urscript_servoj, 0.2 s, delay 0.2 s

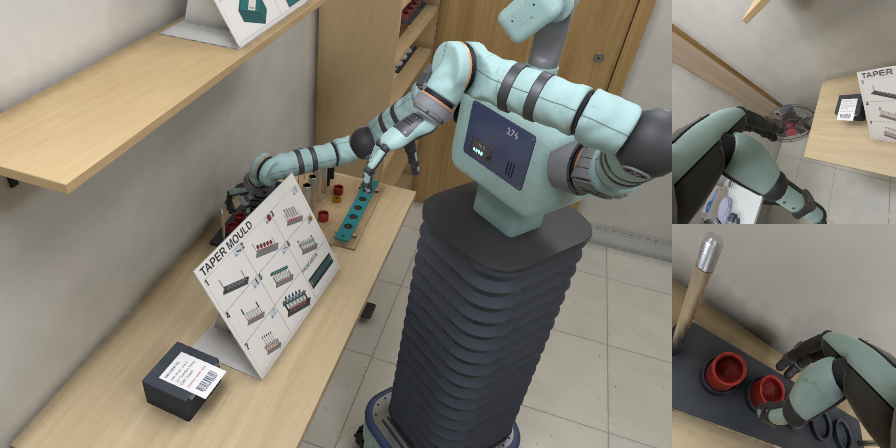R joints 16 36 0 68 26 -78 86, 460 -545 47, 3 3 -100, 44 -90 -1, 40, tips 13 13 105, 18 66 106, 3 66 106. L joints 123 64 -86 109 122 -96 101, 440 113 551, 0 0 -100, -100 0 0, 81, tips 13 10 103, 18 -89 104, 3 -90 105. Torso joints 430. Base. Camera 949 743 1067, -43 -67 -61, -86 51 5
servoj([0.2708, 0.6230, 0.0013, 1.1888, 0.4542, -1.3662, 1.5048]) # right
rq_move(127) # right
set_thumb([0.013, 0.013, 0.105]) # right
set_index([0.018, 0.066, 0.106]) # right
set_middle([0.003, 0.066, 0.106]) # right
servoj([2.1445, 1.1155, -1.4931, 1.8954, 2.1281, -1.6684, 1.7558]) # left
rq_move(0) # left
set_thumb([0.013, 0.010, 0.103]) # left
set_index([0.018, -0.089, 0.104]) # left
set_middle([0.003, -0.090, 0.105]) # left
set_torso([0.430])
set_base([0.000, 0.000, 0.0000])

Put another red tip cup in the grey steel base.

servoj([0.2147, 0.5896, 0.1409, 1.5104, 0.5614, -1.7667, 1.6243]) # right
servoj([2.1449, 1.1164, -1.4930, 1.8961, 2.1284, -1.6685, 1.7560]) # left
set_base([0.000, 0.000, 0.0002])
